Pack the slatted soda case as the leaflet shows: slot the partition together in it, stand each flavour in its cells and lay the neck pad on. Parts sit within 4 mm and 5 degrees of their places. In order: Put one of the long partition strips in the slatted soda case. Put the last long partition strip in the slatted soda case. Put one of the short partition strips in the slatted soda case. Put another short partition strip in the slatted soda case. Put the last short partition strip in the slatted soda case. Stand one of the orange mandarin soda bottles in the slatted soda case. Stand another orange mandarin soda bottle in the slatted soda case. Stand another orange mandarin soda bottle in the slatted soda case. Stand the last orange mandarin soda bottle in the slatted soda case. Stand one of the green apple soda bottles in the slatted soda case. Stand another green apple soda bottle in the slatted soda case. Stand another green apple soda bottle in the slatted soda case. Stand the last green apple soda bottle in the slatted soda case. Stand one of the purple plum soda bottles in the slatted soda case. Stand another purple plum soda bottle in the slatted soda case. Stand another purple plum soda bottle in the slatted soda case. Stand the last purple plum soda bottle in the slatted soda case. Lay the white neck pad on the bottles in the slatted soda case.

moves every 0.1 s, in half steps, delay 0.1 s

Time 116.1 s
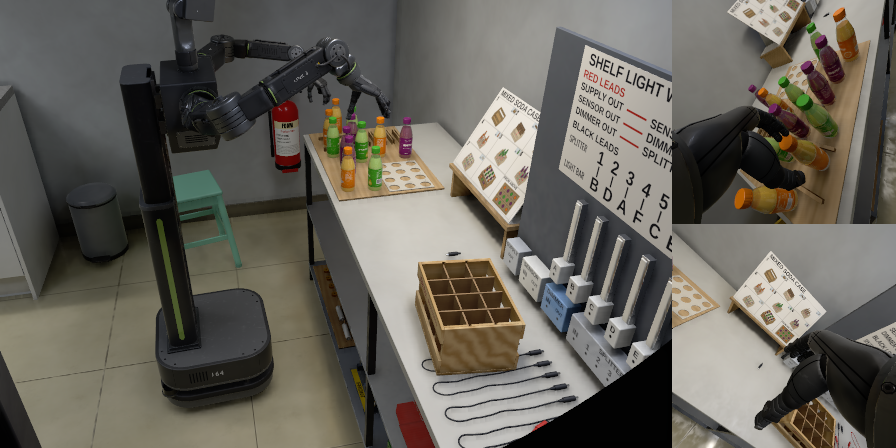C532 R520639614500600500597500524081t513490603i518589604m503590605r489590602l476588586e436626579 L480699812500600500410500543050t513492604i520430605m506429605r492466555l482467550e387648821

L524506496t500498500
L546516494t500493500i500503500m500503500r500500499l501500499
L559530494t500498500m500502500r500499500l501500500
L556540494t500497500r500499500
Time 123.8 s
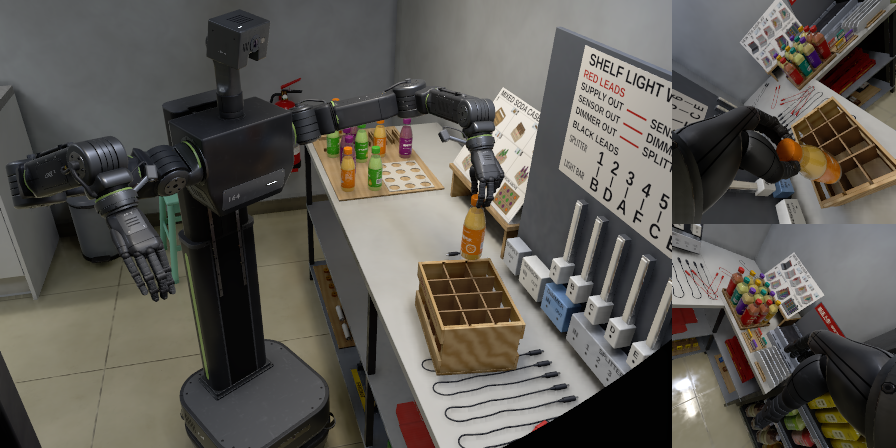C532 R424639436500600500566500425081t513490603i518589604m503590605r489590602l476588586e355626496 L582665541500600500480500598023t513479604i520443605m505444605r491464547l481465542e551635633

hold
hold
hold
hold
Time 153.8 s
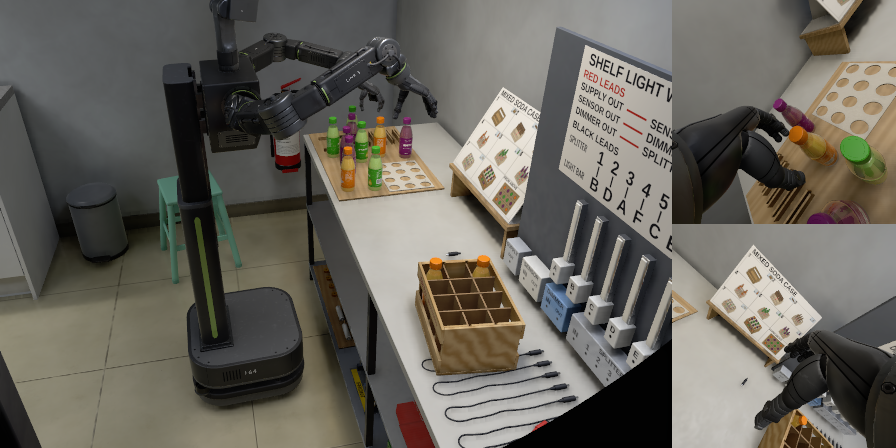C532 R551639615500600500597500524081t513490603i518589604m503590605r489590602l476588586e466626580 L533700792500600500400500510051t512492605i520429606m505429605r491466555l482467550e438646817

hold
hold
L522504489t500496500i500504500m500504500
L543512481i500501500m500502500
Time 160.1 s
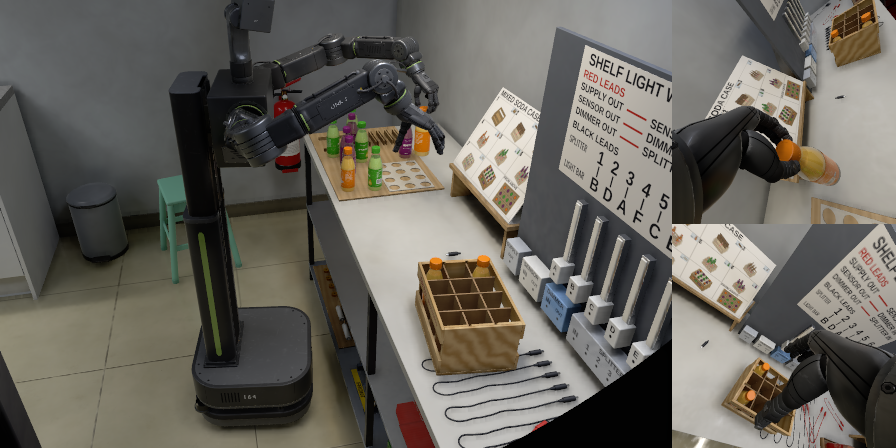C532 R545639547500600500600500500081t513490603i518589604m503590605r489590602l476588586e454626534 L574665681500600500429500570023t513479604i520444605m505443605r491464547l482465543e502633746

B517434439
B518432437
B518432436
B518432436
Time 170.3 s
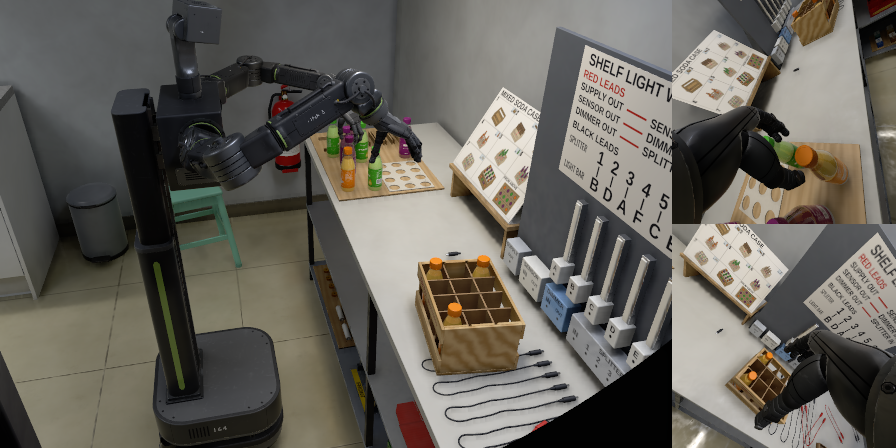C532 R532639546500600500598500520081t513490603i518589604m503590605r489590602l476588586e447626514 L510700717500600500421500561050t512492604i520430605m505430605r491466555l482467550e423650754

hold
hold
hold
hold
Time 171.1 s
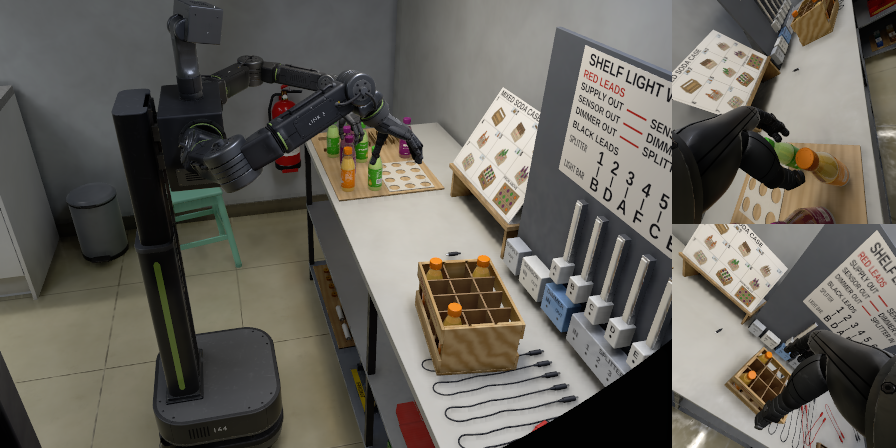C532 R533639545500600500598500520081t513490603i518589604m503590605r489590602l476588586e447626513 L510702716500600500421500561049t512491604i520430605m505430605r491466555l482467550e422651754

L493554499t500495500i500505500m500505500
L494536501t500496500i500505500m500505500
L497518500t500496500i500505500m500505500
Lt500496500i500505500m500505500
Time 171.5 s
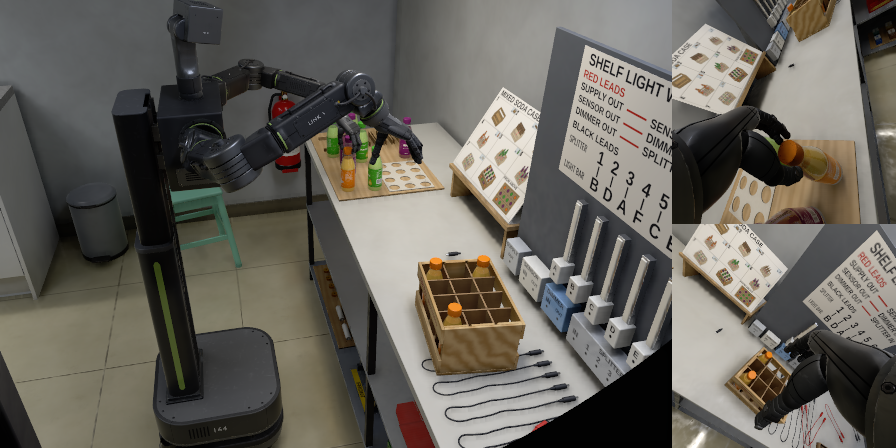C532 R533639545500600500598500520081t513490603i518589604m503590605r489590602l476588586e447626513 L509710716500600500421500561037t513486604i520436605m505436605r491466555l482467550e422654754

Lt500496500i500505500m500505500
Lt500496500i500505500m500505500
Lt500496500i500506500m500505500
Lt500496500i500501500m500505500
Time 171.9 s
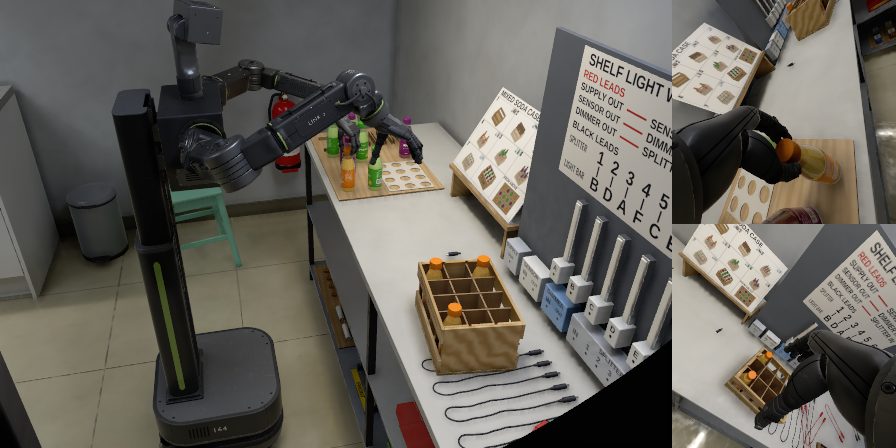C532 R532639545500600500598500520081t513490603i518589604m503590605r489590602l476588586e447626513 L509710716500600500421500561027t513482604i520442606m505442605r491466555l482467550e422654754

Lt500499500i500502500m500501500
Lt500494499i499504499m500502499
Lt501489497i499507498m500504497r500500498l500500498
Lt501490498i499506498m500504498
Lt501489498i499507499m500505499r500500498
Lt501490498r500500498l501500498
L497494500r500500498
L497478500i499507498r500500498l501500498
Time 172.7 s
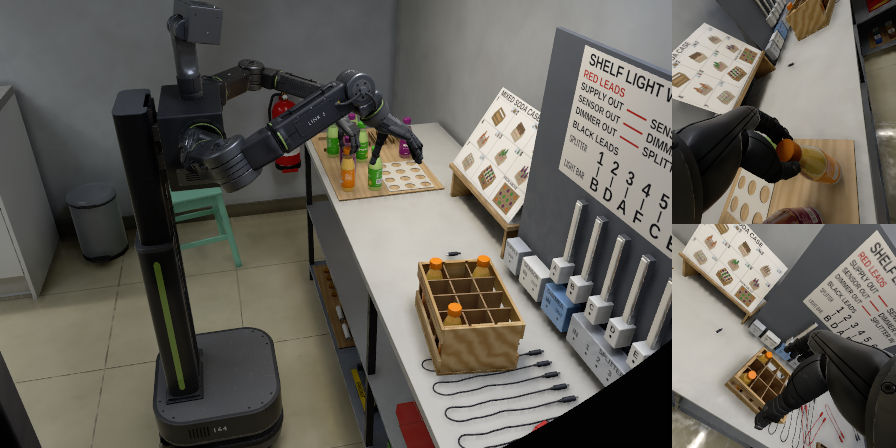C532 R533639545500600500598500520081t513490603i518589604m503590605r489590602l476588586e447626513 L509710716500600500421500561024t513480604i520443606m506444606r492466552l483467547e422654754

L498454499
L498420499t501489498m499505498r500500498l500500498
L498392499t501487497m499506498r500500498e498460499
L501374498t501486497i499508498l500500498
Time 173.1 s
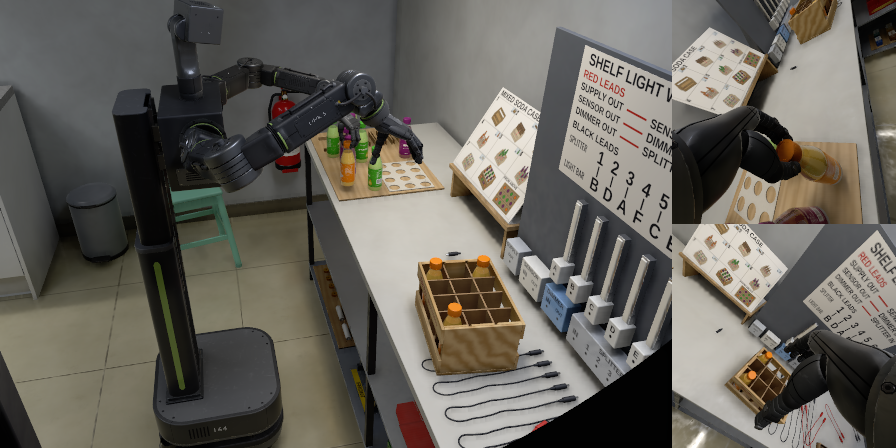C532 R533639545500600500598500520081t513490603i518589604m503590605r489590602l476588586e447626513 L509700716500600500421500561024t513480605i520444606m505444606r492466550l482467545e421650754

L507370495500498500500t501485496m500507497r500499498
L518372491500496500500l500499499
L527378489500494500500l500499499
L543392481500494500500r500499499
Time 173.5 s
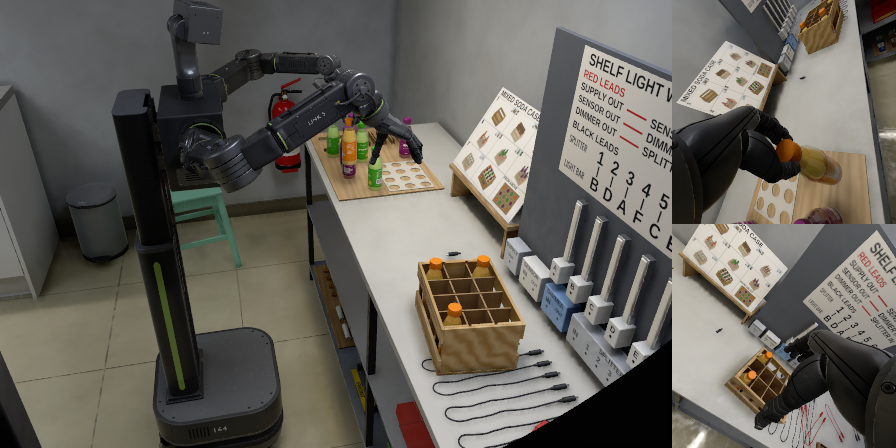C532 R532639545500600500598500520081t513490603i518589604m503590605r489590602l476588586e447626513 L512678715500600500420500560023t512480604i520444606m505444605r492465548l482466544e424643753

L553410476500492500500e560458464
L554436477500492500500e558464462
L546458481501492498500
L528478487501494498500
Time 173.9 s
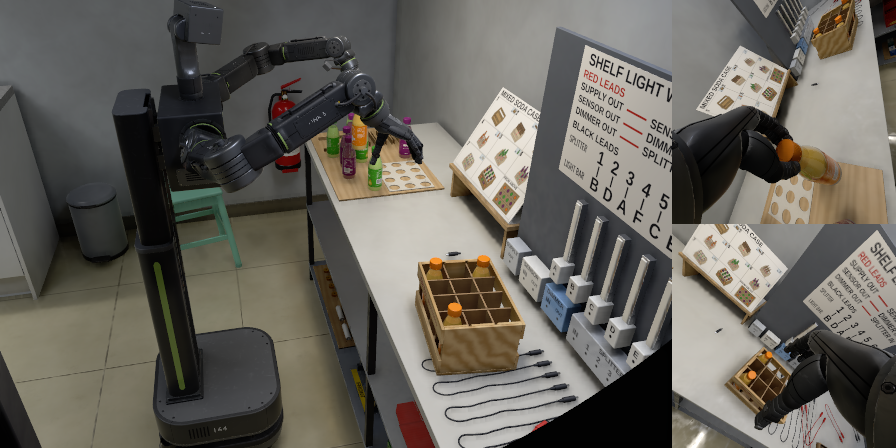C532 R533639545500600500598500520081t513490603i518589604m503590605r489590602l476588586e447626513 L521666711499600500417500556023t512480604i520444606m505444605r492465548l482466543e433637747

hold
hold
hold
hold
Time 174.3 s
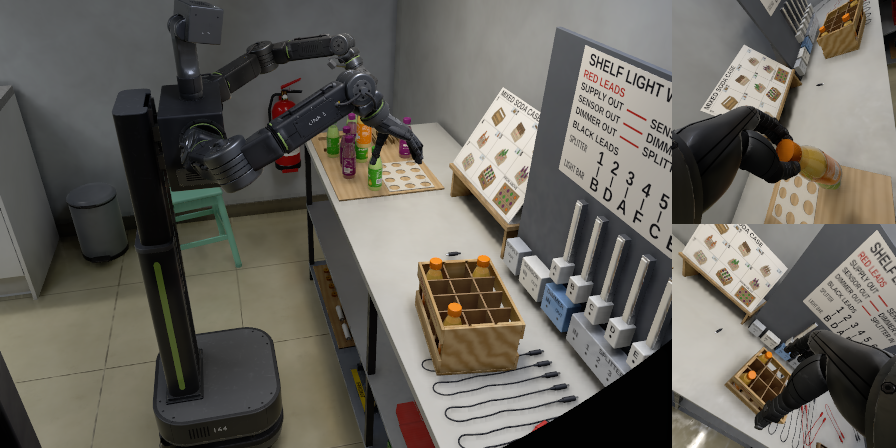C532 R533639545500600500598500520081t513490603i518589604m503590605r489590602l476588586e447626513 L523665710500600500416500555023t512480604i520444606m505444605r492465548l482466543e435636746

hold
B503496495
B509490486
L500498497 B515482475
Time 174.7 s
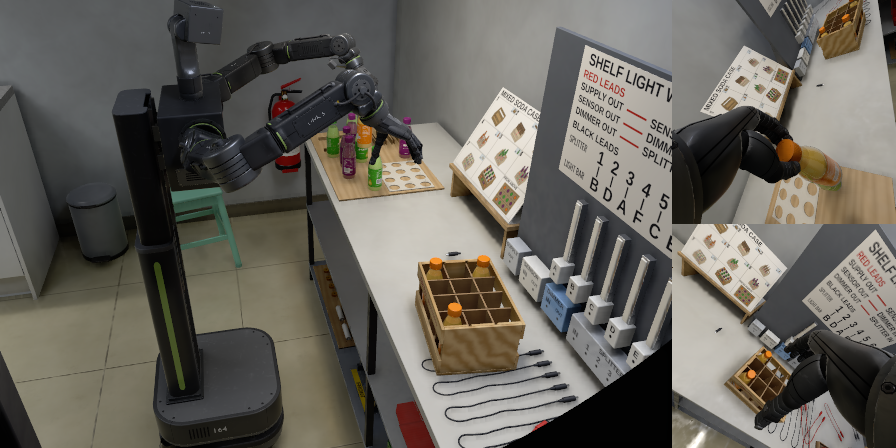C532 R532638542500600500598500518081t513490603i518589604m503590605r489590602l476588586e447626511 L526665708500600500417500556023t512480604i520444606m505445605r492465548l482466543e439636743

B520474464
B526467455
B531461446
B534455439
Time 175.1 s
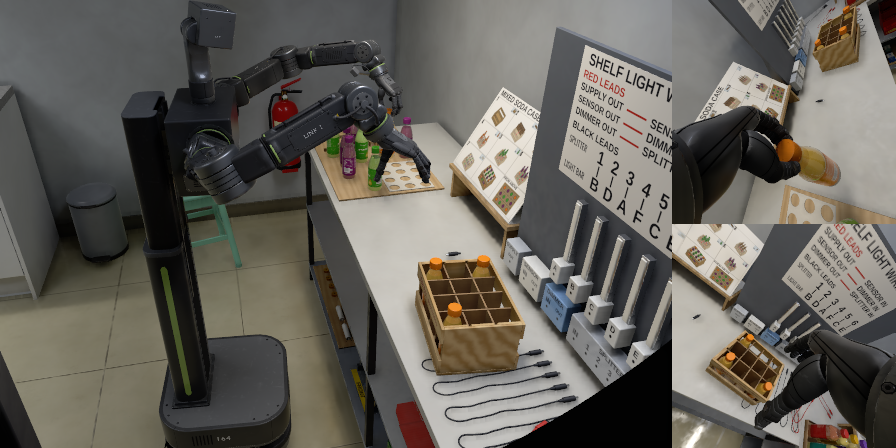C532 R534639513500600500600500506081t513490603i518589604m503590605r489590602l476588586e444626494 L548665678500600500425500566023t512480604i520444606m505445605r492465548l482466543e466636725

B537450432
B540446428
B541444424
B542443423
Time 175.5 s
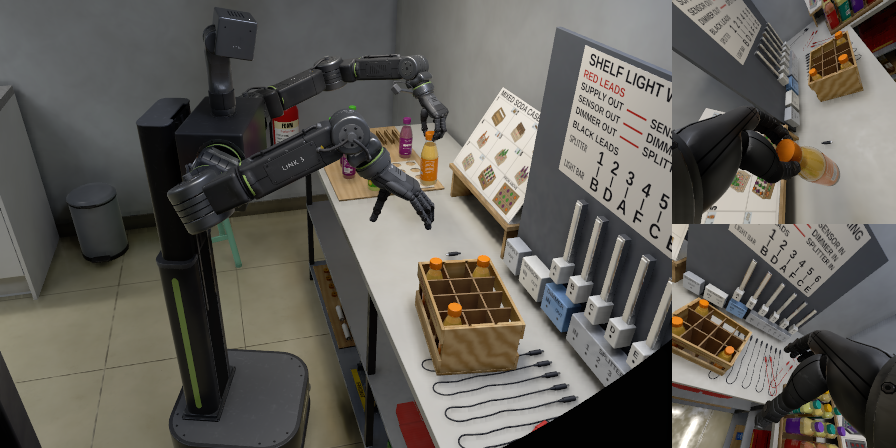C532 R527639467500600500599500485081t513490603i518589604m503590605r489590602l476588586e435626466 L575665625500600500440500580023t512480604i520444606m505445605r492465548l482466543e504636688

B542443422
B542443424
B540445427
B538449431
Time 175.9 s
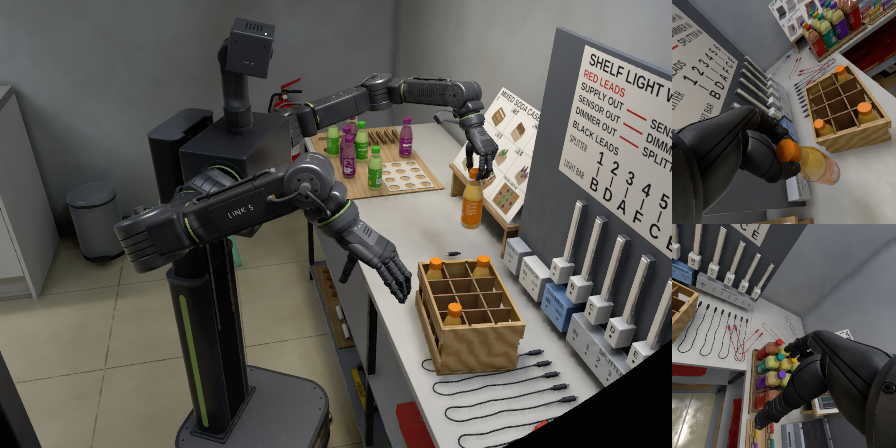C532 R509639419500600500593500464081t513490603i518589604m503590605r489590602l476588586e419626439 L591665563500600500459500591023t512480604i520444606m505444605r492465548l482466543e535636641

B535454436
B531459444
B527465452
B522472461
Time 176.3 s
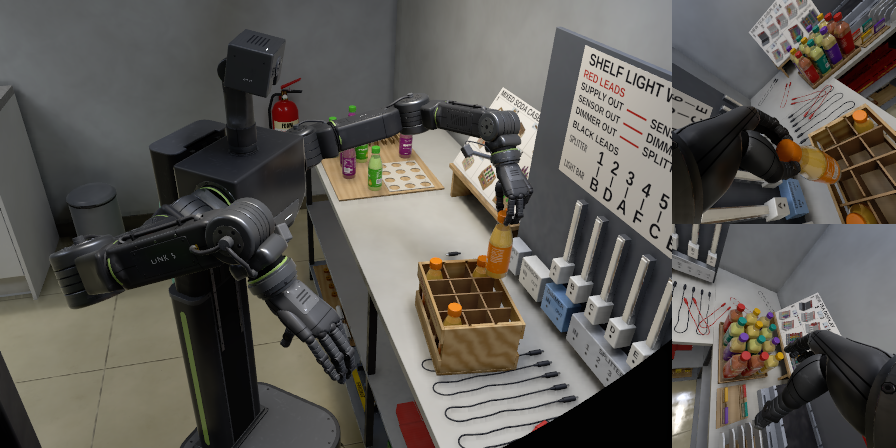C532 R489639386500600501586500449081t513490603i518589604m503590605r489590602l476588586e404626421 L593665515500600501475499597023t512480604i520444606m505444605r492465548l482466543e552636601

B517479471
B511487482
hold
hold
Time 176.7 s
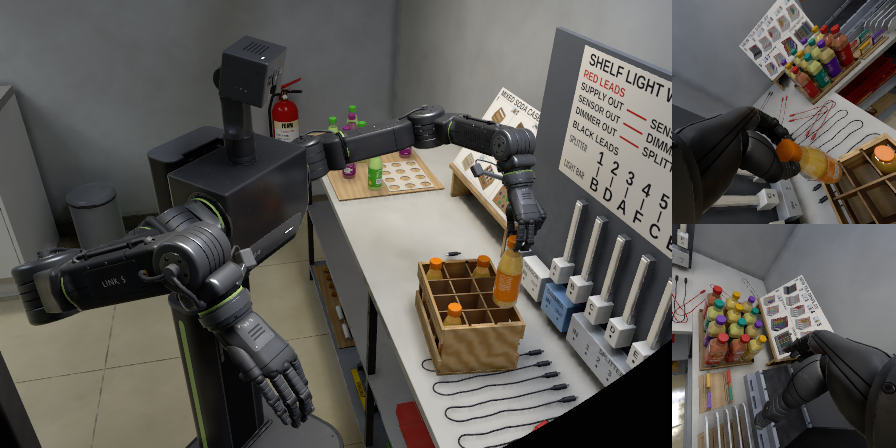C532 R480639375500600501583500444081t513490603i518589604m503590605r489590602l476588586e397626416 L592665497500600501481499598023t512480604i520444606m505444605r492465548l482466543e556636586

hold
hold
hold
hold
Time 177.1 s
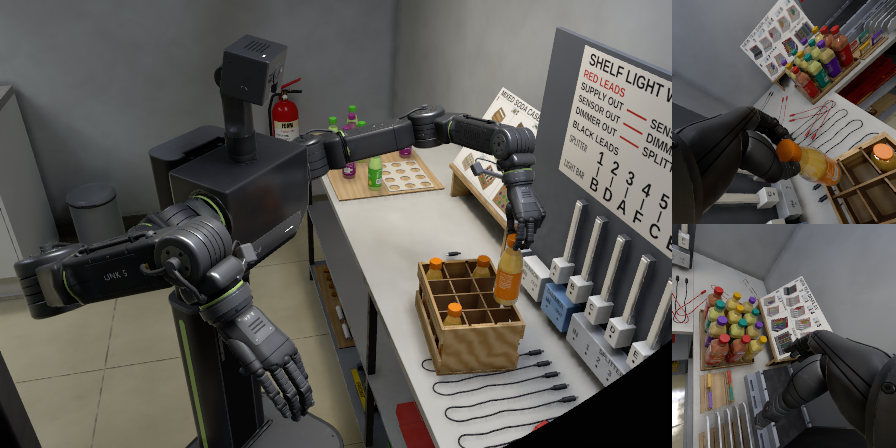C532 R480639377500600500583500444081t513490603i518589604m503590605r489590602l476588586e398626416 L592665499500600500481500598023t512480604i520444606m505444605r492465548l482466543e556636586

hold
hold
hold
L504510508
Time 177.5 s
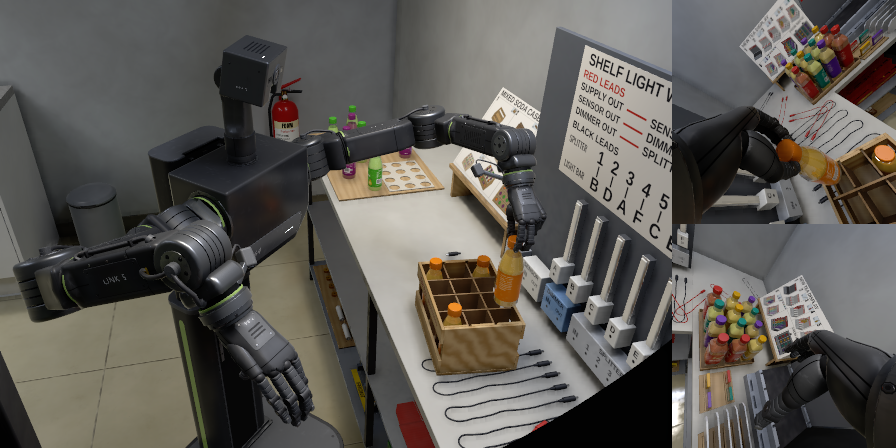C532 R480639376500600500583500444081t513490603i518589604m503590605r489590602l476588586e398626416 L592665499500600500481500598023t512480604i520444606m505444605r492465548l482466543e556636586

L510526510
L513546513
L513556513
L508562512
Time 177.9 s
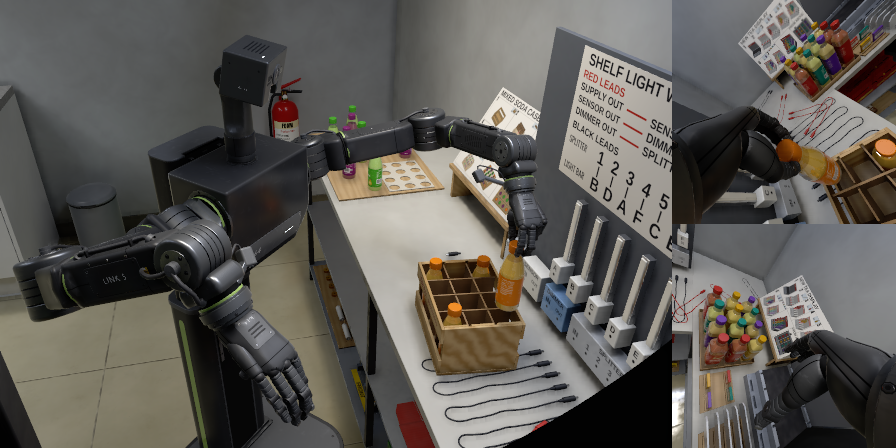C532 R480639376500600500583500444081t513490603i518589604m503590605r489590602l476588586e398626416 L595672500500600500481500598023t512480604i520444606m505444605r492465548l482466543e556640588

L502560507499500502500
L499548504
L497536503
hold
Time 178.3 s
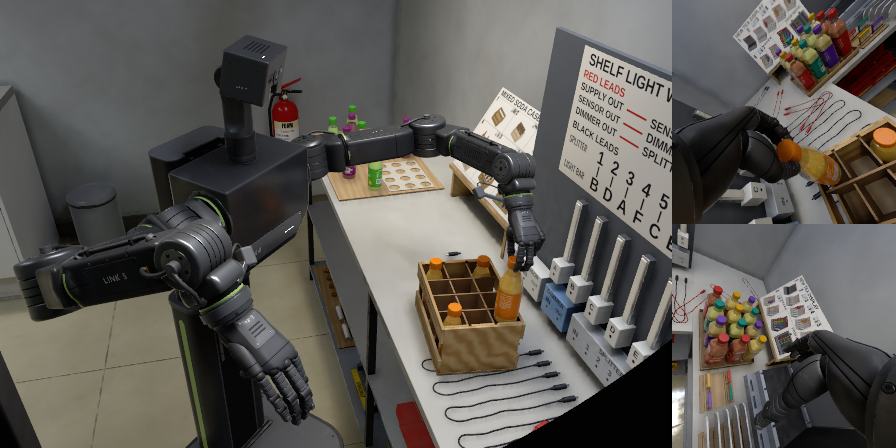C532 R480639376500600500583500444081t513490603i518589604m503590605r489590602l476588586e398626416 L595681501499600500481500598023t512480604i520444606m505444605r492465548l482466543e557644589

hold
hold
L499498502
hold
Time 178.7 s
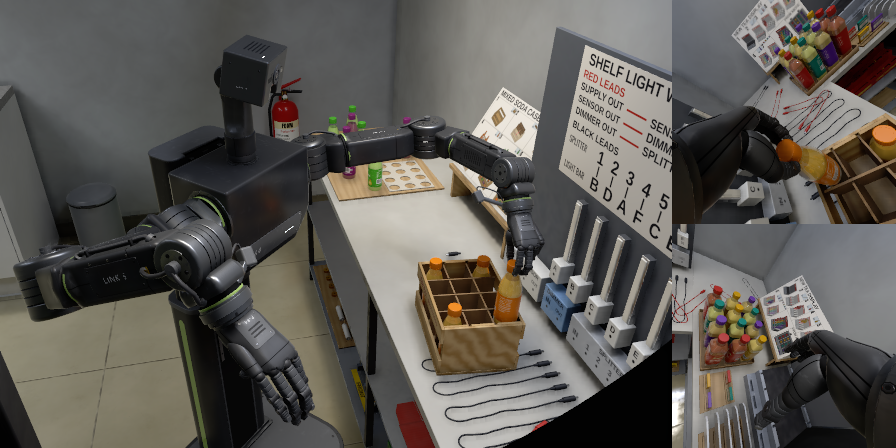C532 R480639376500600500583500444081t513490603i518589604m503590605r489590602l476588586e398626416 L595682501499600500481500598023t512480604i520444606m505444605r492465548l482466543e557644589

Li499509497m500506498r499499499l500499499
hold
hold
L496524502
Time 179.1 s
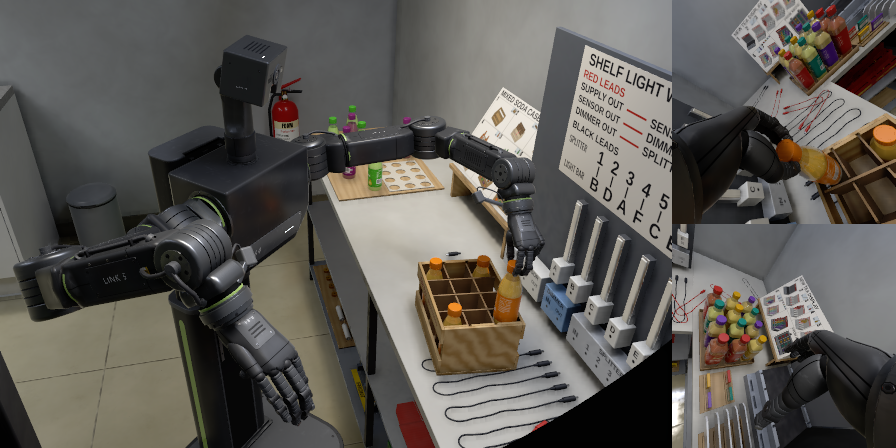C532 R480639376500600500583500444081t513490603i518589604m503590605r489590602l476588586e398626416 L595682501499600500481500598023t512480604i520444605m505444605r491464547l482465542e557644589

L497554503e503516497
L497584503e503526497
L500598503
L497600503
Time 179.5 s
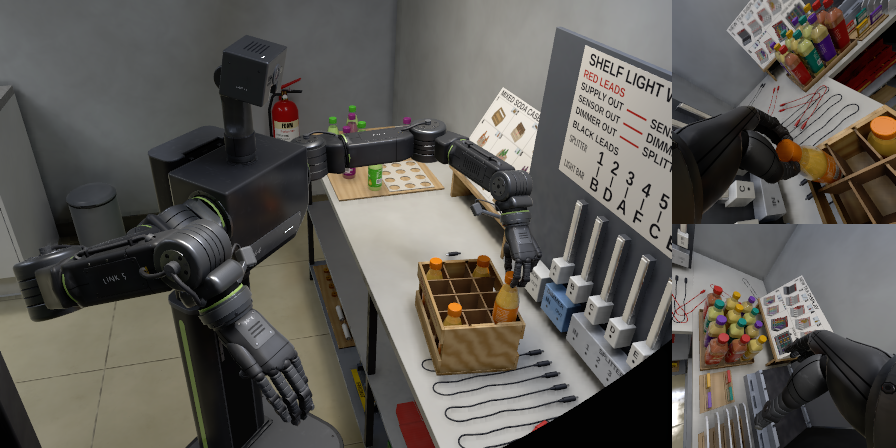C532 R480639376500600500583500444081t513490603i518589604m503590605r489590602l476588586e398626416 L595694501499600500481500598023t512480604i520444605m505444605r491464547l482465542e557648589

L497594503
L497578503
L497558503
L497534503
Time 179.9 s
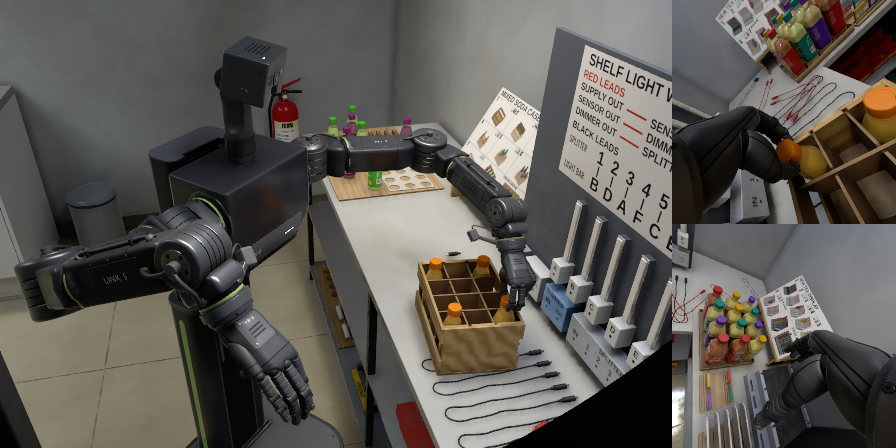C532 R480639376500600500583500444081t513490603i518589604m503590605r489590602l476588586e398626416 L595709501499600500481500598023t512480604i520444605m505444605r491464547l482465542e557654588

hold
hold
hold
hold
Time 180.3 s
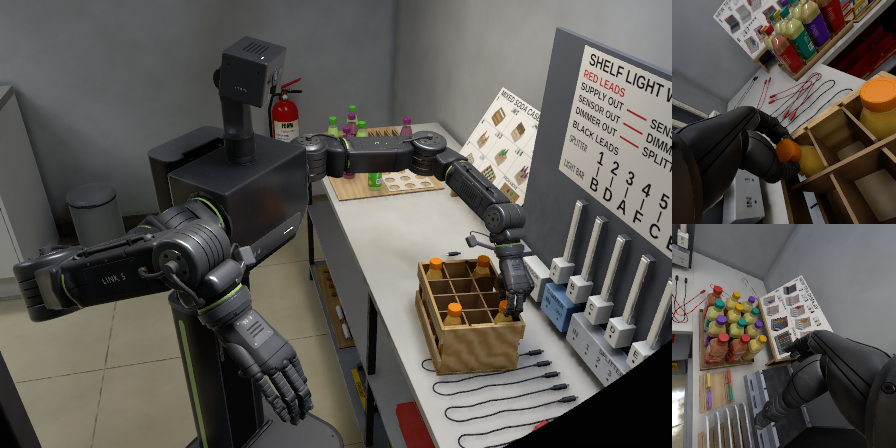C532 R480639376500600500583500444081t513490603i518589604m503590605r489590602l476588586e398626416 L595711501500600500481500598023t512480604i520444605m505444605r491464547l482465542e557655588

L500504503t501489498i499506499m500504499
L500502503t500496500i500502500m500501500
Lt500501500i500499500m500499500
Lt500501500i500499500m500499500
Lt500502500i500498500m500498500
Lt500502500i500498500m500497500
